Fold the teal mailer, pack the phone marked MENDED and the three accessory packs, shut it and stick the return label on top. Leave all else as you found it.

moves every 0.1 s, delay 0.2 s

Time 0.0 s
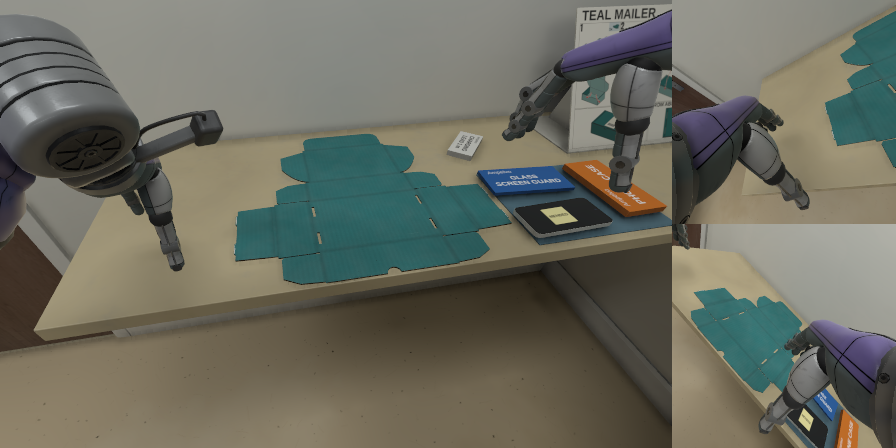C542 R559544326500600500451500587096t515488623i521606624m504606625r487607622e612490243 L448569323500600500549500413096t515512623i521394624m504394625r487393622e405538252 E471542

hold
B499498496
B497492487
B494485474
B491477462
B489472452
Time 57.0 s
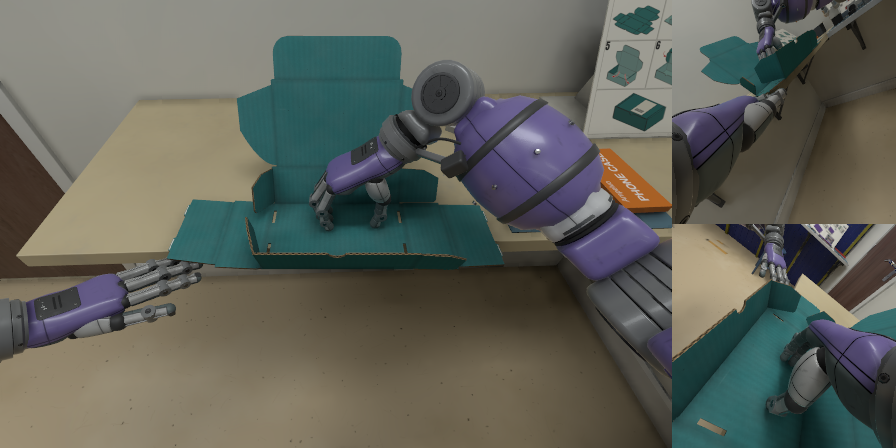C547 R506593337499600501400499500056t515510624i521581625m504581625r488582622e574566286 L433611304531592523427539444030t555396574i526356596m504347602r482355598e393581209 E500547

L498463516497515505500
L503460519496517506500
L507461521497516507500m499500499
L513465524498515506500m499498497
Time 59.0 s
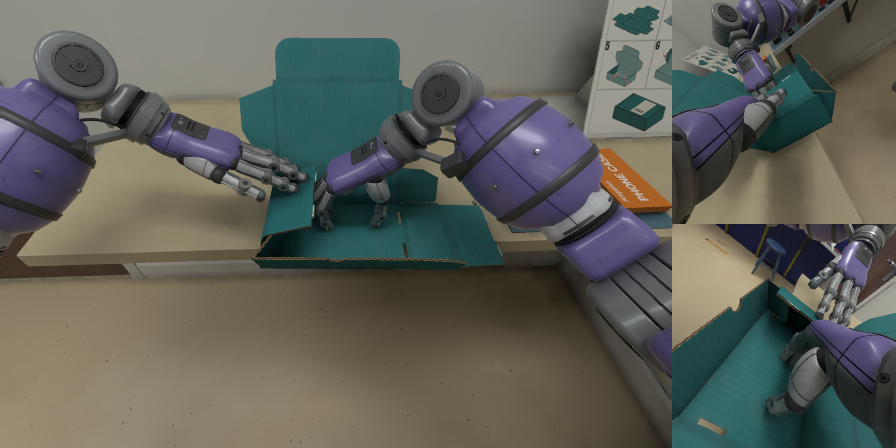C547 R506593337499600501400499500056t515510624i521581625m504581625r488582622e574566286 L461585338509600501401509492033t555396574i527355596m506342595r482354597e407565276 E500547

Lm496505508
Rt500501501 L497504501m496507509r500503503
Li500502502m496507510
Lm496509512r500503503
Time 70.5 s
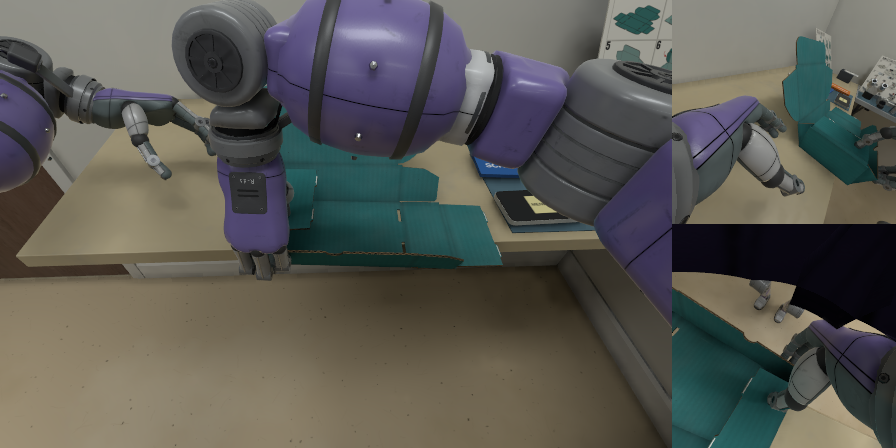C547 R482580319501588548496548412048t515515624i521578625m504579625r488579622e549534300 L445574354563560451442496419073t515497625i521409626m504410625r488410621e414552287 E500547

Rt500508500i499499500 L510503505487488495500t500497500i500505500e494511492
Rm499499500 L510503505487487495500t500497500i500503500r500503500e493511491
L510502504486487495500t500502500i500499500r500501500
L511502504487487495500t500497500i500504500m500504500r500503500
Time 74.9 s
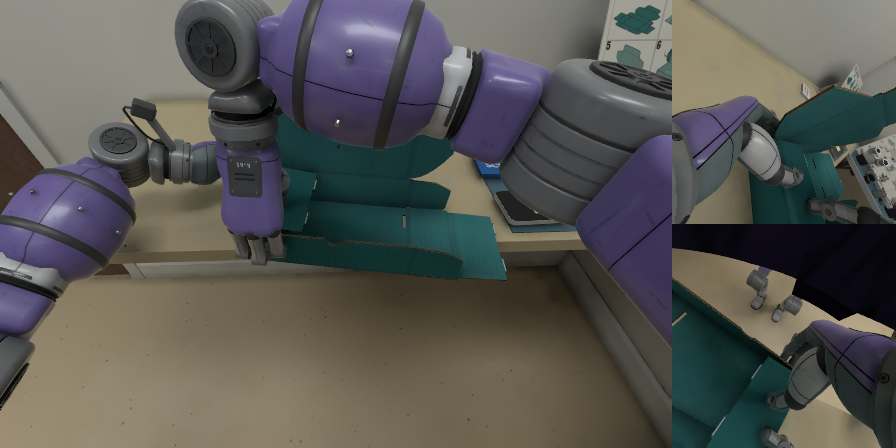C547 R481581325503590544494544411049t515514625i521578625m504578625r488579622e544534300 L480581350590521462468474409051t518487625i521421626m504421626r487422622e415576273 E500547

R496514505489499499500 Lt496499500
R494512505489498500500t499502500i499498501e480500498 Lt496499500
R494509504490497500500m500500501e482495497 Lr500501500
Rt498503500e489495498 L500501500
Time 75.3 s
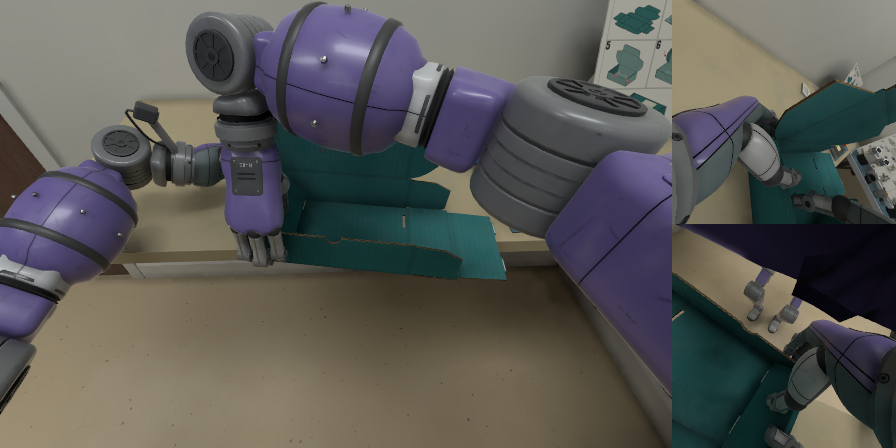C547 R480587326504595531495531405051t516513625i521579625m504579625r488579622e537536299 L480582350590521462468475409050t515486624i521421626m504421626r487421622e415577273 E500547

R498502501t497503499 Lr499500500
Ri500497500
Rm500499499
Rt496502500i500497500 Lr500501500
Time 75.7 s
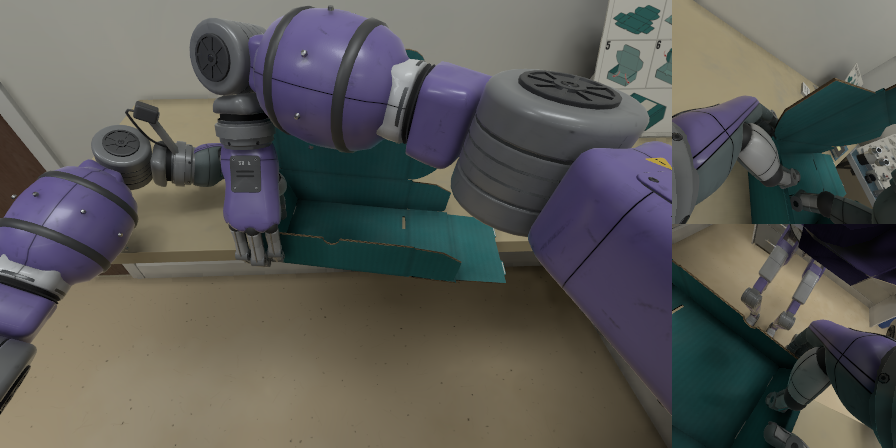C547 R479587326504596526497526404050t517514624i521579626m504579626r488579622e535535299 L480582350590521462468474409050t514486624i521421626m504421626r487421622e415577273 E500547

Ri500496500 L500502500501500500500t499499500
Rt495503500 L501505499504501498500
Ri500496499 L501507499506501497500r501500500
L501506499504501498500
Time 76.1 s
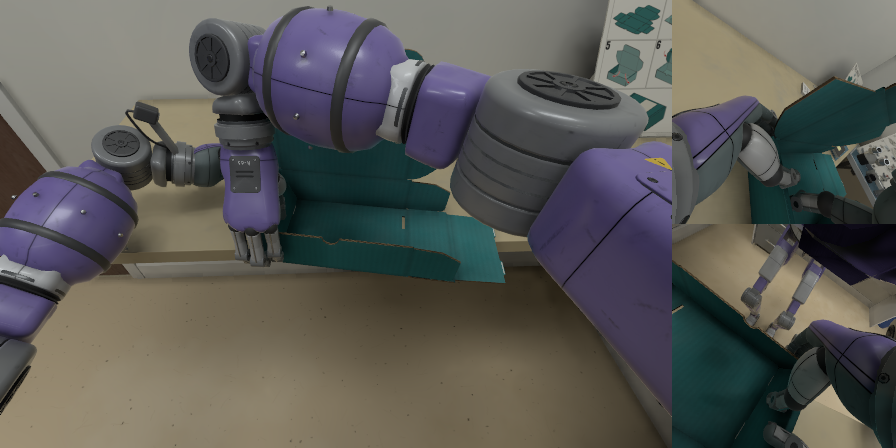C547 R479588326504596526497526404049t516515624i521579626m504578625r488579622e534535299 L480582350590521462467477409050t516486625i521421626m504421626r487421622e415577273 E500547

R500499500
R504494497502500500500e510491502 Lt493499499
R507487494504501500500i501496500e518484503 Lt492499499
R506478493505504500500i501497500e519481502 Lt491499499
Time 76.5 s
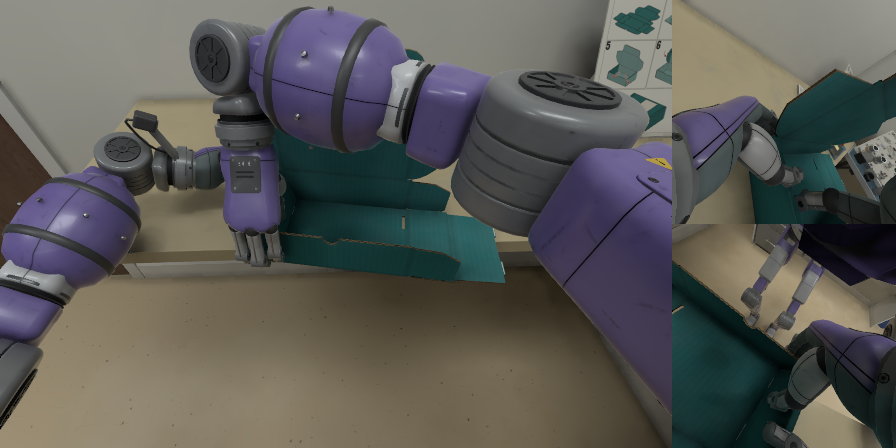C547 R479587326504596526497526404048t515516624i521578625m504578625r488579622e535535299 L480583349590521462466480408050t519486625i521421626m504421626r488421622e416578272 E500547

R503474494504508501500e516484501 Lt490499500
R500478497502513503500t501499500i500499500e514489501
R499485500501517504500t503498500i500501500 Lt489499499m500500499
R498491502499519505500 Lt488499499r499500500
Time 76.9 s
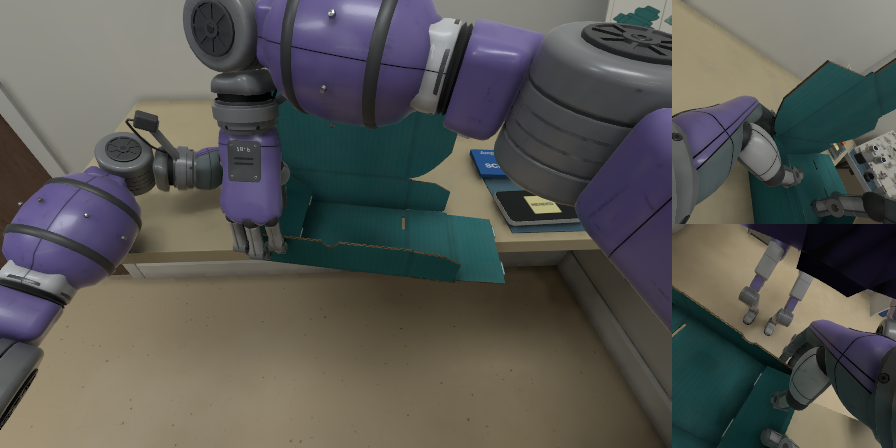C547 R481578323506594532485533407045t512517624i522576625m504578625r488579622e543527300 L480583349590521462466480408050t519486625i521421626m504420626r488420622e416578273 E500547

R497494502498519505500i500502500 Lt487499499
R497496502498519505500 Lt487499499
R497496503498518504500i499502500m500501500 Lt486499499m500501500
R497497504498518504500
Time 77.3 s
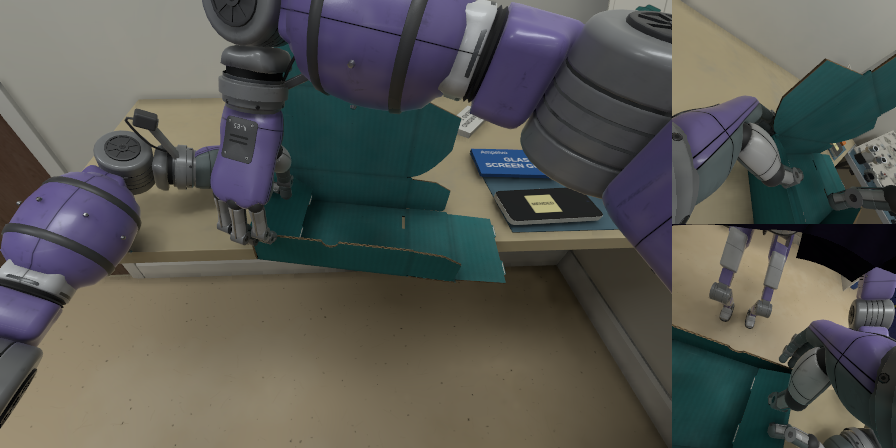C547 R480574324508595529459530414048t515515624i522578625m504578625r488579622e547527300 L480582349590521462466480408051t518486624i521421626m504420625r487420622e416578273 E500547

R497497503498519505500e511499500 Lt486498498
R498497503499519505500t500499500 Lt486498498r501501500
R498497503499519505500r500501500 Lt485498498
R497498503498518505500
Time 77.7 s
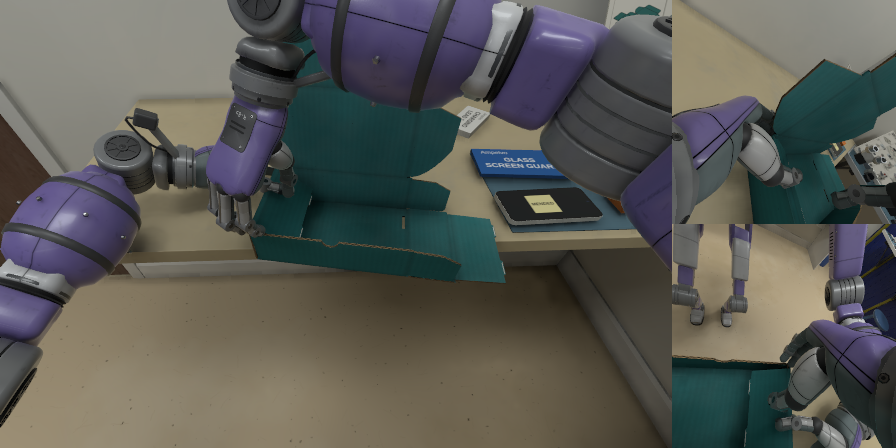C547 R479573325509596525435525428049t515515624i521579625m504579625r488579622e552528300 L481582350590521462466480408051t517486624i521421626m504420625r487420622e416578273 E500547

R497498503498519505500
R497497503498519505500 Lt485498499m500502501
R497497503498519505500i500501500
R497498503498518505500e513498498 Lt484498498m500502500
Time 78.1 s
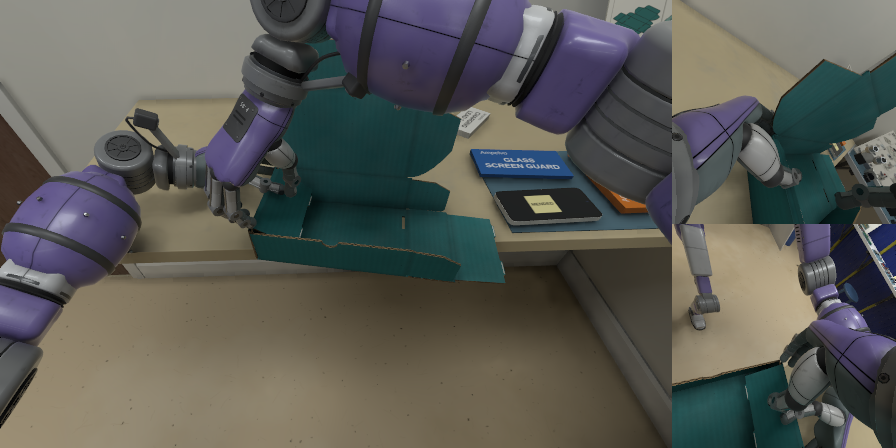C547 R478572326509597521419519445050t514515624i521579625m504579625r488580622e556528300 L481582350590521462466480408051t517486624i521421626m504420625r488420622e416578273 E500547

R497498503498518505500
R498497503498519504500
R498498503498519504500
R498499503498519505500 Lr500501500
